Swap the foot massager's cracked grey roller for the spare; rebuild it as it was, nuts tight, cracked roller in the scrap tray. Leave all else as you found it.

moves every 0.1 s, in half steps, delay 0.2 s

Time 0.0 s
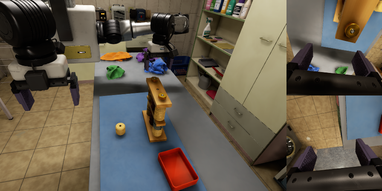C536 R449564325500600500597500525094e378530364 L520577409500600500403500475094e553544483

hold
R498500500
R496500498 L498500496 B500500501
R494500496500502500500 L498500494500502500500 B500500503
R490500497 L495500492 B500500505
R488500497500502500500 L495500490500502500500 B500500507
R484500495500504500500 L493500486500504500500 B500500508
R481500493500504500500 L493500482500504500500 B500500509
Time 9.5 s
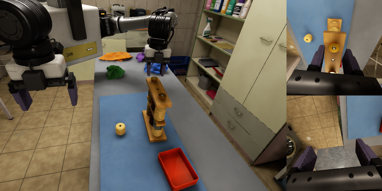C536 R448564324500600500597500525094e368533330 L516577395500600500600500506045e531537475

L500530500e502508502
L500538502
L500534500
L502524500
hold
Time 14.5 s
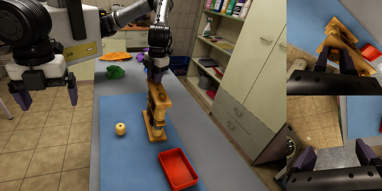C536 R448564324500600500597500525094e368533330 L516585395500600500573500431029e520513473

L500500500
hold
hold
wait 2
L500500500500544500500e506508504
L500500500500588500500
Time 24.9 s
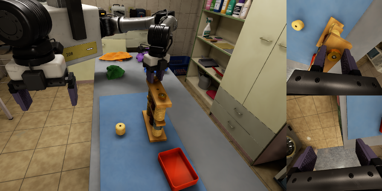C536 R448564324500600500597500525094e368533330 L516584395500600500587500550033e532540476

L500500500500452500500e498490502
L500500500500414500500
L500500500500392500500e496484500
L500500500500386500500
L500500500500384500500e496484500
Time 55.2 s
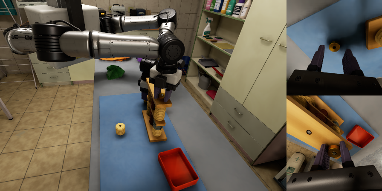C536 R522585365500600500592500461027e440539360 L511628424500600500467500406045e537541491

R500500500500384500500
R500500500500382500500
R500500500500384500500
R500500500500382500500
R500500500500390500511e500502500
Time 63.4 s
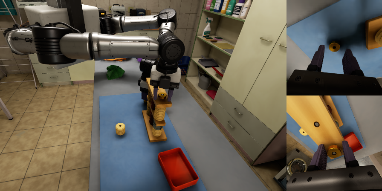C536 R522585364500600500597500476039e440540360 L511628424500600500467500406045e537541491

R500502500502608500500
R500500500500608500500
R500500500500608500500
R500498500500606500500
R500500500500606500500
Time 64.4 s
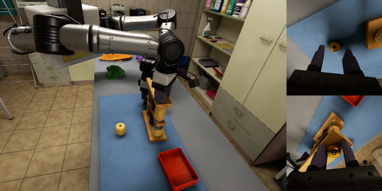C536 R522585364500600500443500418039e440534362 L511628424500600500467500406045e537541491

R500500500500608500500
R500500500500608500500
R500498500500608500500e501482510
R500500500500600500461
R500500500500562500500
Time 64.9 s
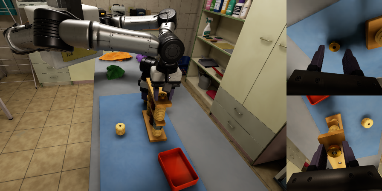C536 R522584365500600500400500500039e440532363 L511628424500600500467500406045e537541491

hold
hold
R500500500500490500500
R500500500500454500500
R500500500500414500500
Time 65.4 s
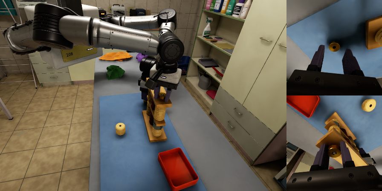C536 R522584364500600500407500536029e440529364 L511628424500600500467500406045e537541491

R500500500500392500500
R500500500500386500500
R500500500500384500500
R500500500500384500500
R500500500500384500500
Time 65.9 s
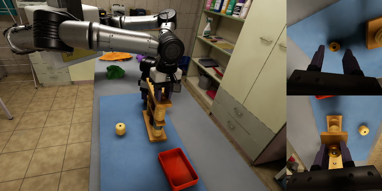C536 R522584364500600500410500456029e440532363 L511628424500600500467500406045e537541491

R500500500500382500500
R500500500500384500500e500506498
R500500500500384500500
R500500500500384500500
R500500500500384500500
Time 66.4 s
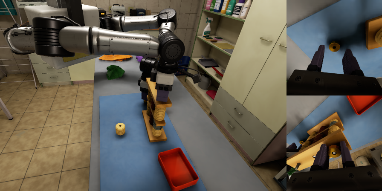C536 R522584364500600500492500400029e440535361 L511628424500600500467500406045e537541491

R500500500500384500500
R500500500500382500500
R500500500500384500500
R500500500500384500500
R500500500500384500500
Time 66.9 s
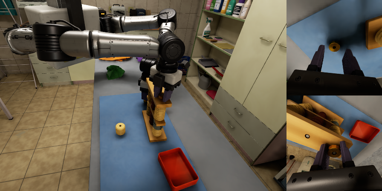C536 R522584364500600500583500444029e440538361 L511628424500600500467500406045e537541491

R500500500500382500500
R500500500500384500500e498502498
R500500500500384500500
R500500500500384500500
R500500500500382500500
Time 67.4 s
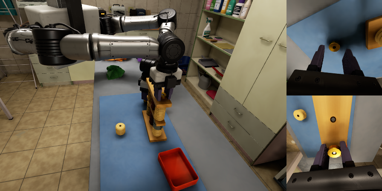C536 R522584364500600500594500533029e440540360 L511628424500600500467500406045e537541491

R500500500500382500500
R500500500500390500510
R500500500500428500500
R500500500500470500500
R500500500500492500500
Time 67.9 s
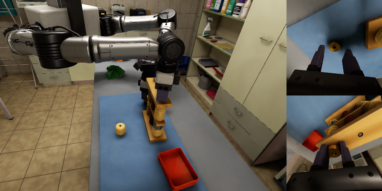C536 R522584364500600500513500599029e440542359 L511628424500600500467500406045e537541491

hold
hold
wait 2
R500500500500544500500
R500500500500586500500
R502500500500606500500
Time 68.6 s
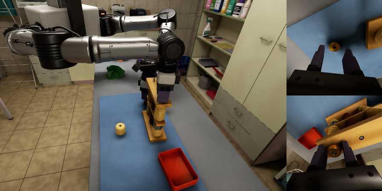C536 R522584364500600500506500600039e440542359 L511628424500600500467500406045e537541491

R502500500500608500500e498490504
R500500500502608500500
R500498500500608500500
R500500500500608500500
R500500500500608500500
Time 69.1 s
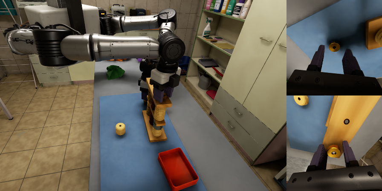C536 R522584365500600500580500560039e440541360 L511628424500600500467500406045e537541491

R500500500500608500500
R500500500500608500500
R500500500500608500500e500486504
R500500500500608500500
R500500500500608500500
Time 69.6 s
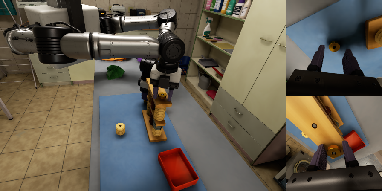C536 R522584364500600500595500468039e441539360 L511628424500600500467500406045e537541491

R500500500500608500500
R500498500500608500500
R500500500500606500500
R500500500500606500500
R500500502500608500500
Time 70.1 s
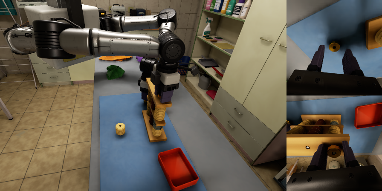C536 R522584364500600500526500403039e440537361 L511628424500600500467500406045e537541491

R500500500500608500500
R500500500500608500500e503482508
R500500500500608500500
R500498500500608500500
R500500500500608500500
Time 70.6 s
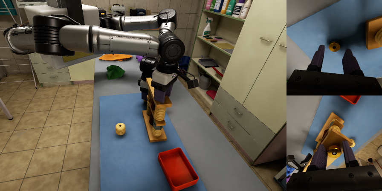C536 R522584364500600500436500423039e440534362 L511628424500600500467500406045e537541491

R500500500500608500500
R500500500500608500500
R500500500500602502461
R500500500500564500500
hold
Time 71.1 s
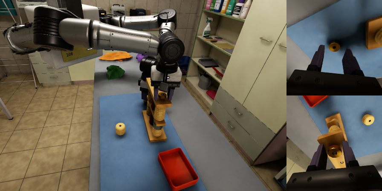C536 R522584364500600500400500509039e440531364 L511628424500600500467500406045e537541491

hold
R500500500500490500500
R502500500500454500500
R502500500500414500500
R502500500500392500500
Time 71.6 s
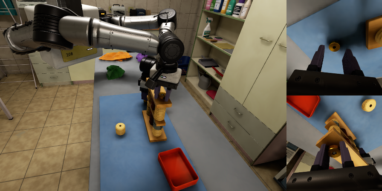C536 R522584364500600500406500534027e440530364 L511628424500600500467500406045e537541491

R500500500500386500500
R500500500500384500500
R500500500500382500500
R502500500500384500500
R502500500500384500500e502506500
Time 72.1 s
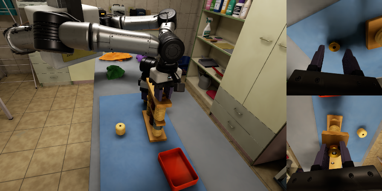C536 R522584365500600500415500447027e440533362 L511628424500600500467500406045e537541491

R502500500500382500500
R502500500500384500500
R500500500500384498500
R500500500500384498500
R502500500500384498500
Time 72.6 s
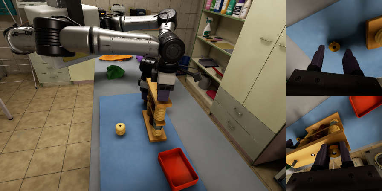C536 R522584365500600500503500400027e441536362 L511628424500600500467500406045e537541491

R502500500500382500500
R502500500500384498500
R502500500500384498500
R502500500500384498500
R502500500500384498500
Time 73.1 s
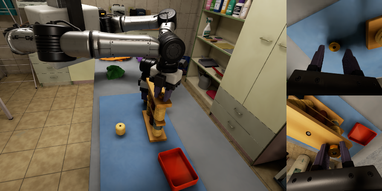C536 R522584364499600500583500444027e441539361 L511628424500600500467500406045e537541491

R502500500500382500500
R502500500500384500500e500502500
R502500500502384500500
R500500500502384500500
R500500500502384500500
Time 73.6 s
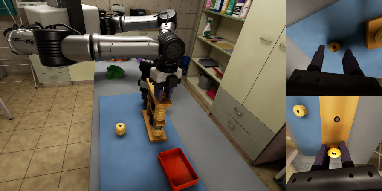C536 R522584364500600500585501552027e441541360 L511628424500600500467500406045e537541491

R500500500502390500512
R502500500502426500500
R502500500502468500500
hold
hold
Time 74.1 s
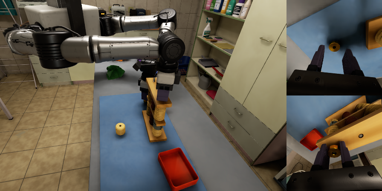C536 R522584364500600500510500600027e441542360 L511628424500600500467500406045e537541491

R500500500500500500500
hold
hold
hold
R500500500500544500500
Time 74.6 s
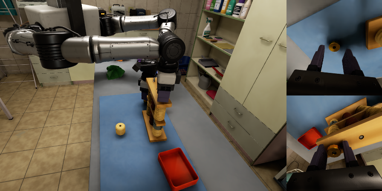C536 R522584364500600500506500600039e441542360 L511628424500600500467500406045e537541491

R500500500500586500500
R500500500500608500500
R500500500500608500500
R500500500500608500500e496488502
R500498500500608500500
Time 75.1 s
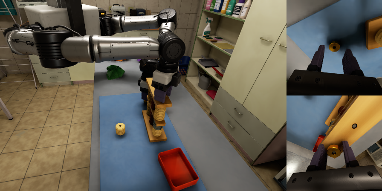C536 R522584364500600500553500585039e441542360 L511628424500600500467500406045e537541491

R500498500500608500500
R500500500500606500500
R500500500500606500500
R500500500500608500500
R500500500500610500500
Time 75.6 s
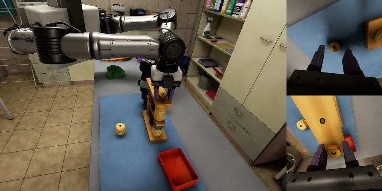C536 R522584364500600500600500496039e441540360 L511628424500600500467500406045e537541491

R500500500500608500500
R500500500500606500500e498486504
R500500502500606500500
R500500502500608500500
R500500500500608500500
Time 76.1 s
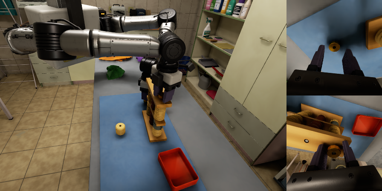C536 R522584364500600500561500421039e441538361 L511628424500600500467500406045e537541491

R500500500500608500500
R500500500500608500500
R500500500500608500500
R500500500500608500500
R500500500498608500500
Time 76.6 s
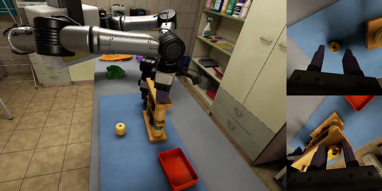C536 R522584364500600501460500408039e441535362 L511628424500600500467500406045e537541491

R500500500500608500500e501482508
R500500500500608500500
R500500498500608500500
R500500500500608500500
R500500500500600500461
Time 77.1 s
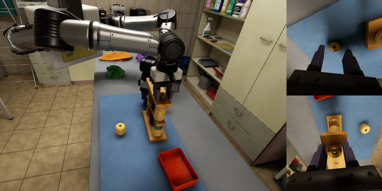C536 R522584364500600500404500472039e441532363 L511628424500600500467500406045e537541491

R500498500500562500500
R500498500
hold
R500502500500490500500
R500500500500454500500
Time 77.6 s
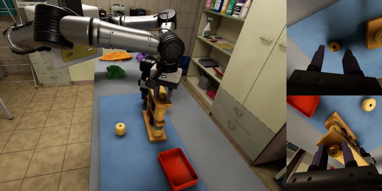C536 R522584364500600500407500537031e441530364 L511628424500600500467500406045e537541491

R500500500500414500500
R502500500500392500500
R502500500500386500500
R500500500500384500500
R500500500500384500500
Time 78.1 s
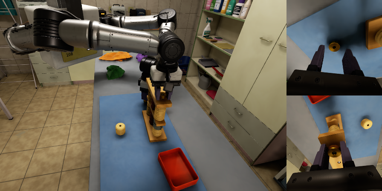C536 R522584364500600500403500477029e440532363 L511628424500600500467500406045e537541491

R500500500500384500500
R502500500500382500500
R502500500500382500500
R500500500500384500500e500504498
R500500500500384500500
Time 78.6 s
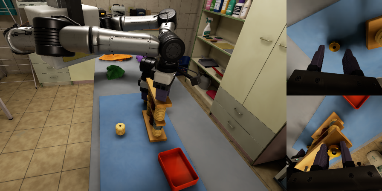C536 R522584364500600500472500404029e440535362 L511628424500600500467500406045e537541491

R502500500500384500500
R502500500500384498500
R500500500500384498500
R502500500500384500500
R502500500500384500500
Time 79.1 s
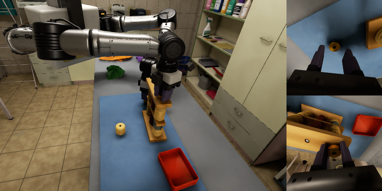C536 R522584364500600500568500427029e440537361 L511628424500600500467500406045e537541491

R500500500500382498500
R500500500500384498500
R502500500500382500500
R502500500500382500500
R502500500502384500500
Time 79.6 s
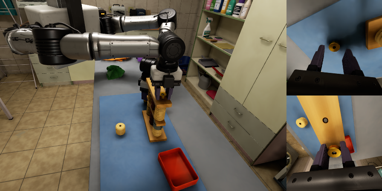C536 R522584364500600500597500522029e440540360 L511628424500600500467500406045e537541491

R500500500502384500500e498502498
R500500500500384500500
R500500500502392500510
R502500500502428500500
R502500500500468500500
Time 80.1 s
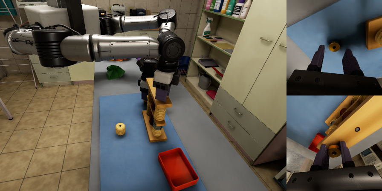C536 R522584364500600500530500595029e440541360 L511628424500600500467500406045e537541491

R502500500500492500500
hold
hold
hold
hold
hold
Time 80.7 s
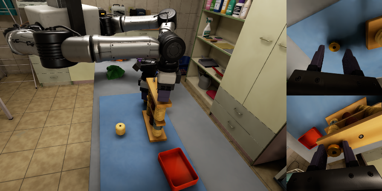C536 R522584364500600500507500600039e441542360 L511628424500600500467500406045e537541491

R500500500500544500500
R498500500500590500500
R500500500500612500500
R500500500500612500500
R500500500500612500500
R500500500500612500500e498490502
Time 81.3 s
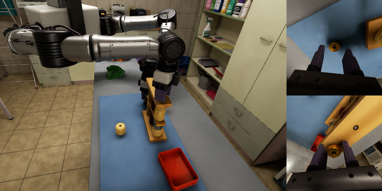C536 R522584364500600500555500584039e441541360 L511628424500600500467500406045e537541491

R500500500500614500500
R500500500500614500500
R500500500500612498500
R500500500500612498500
R500500500500612500500
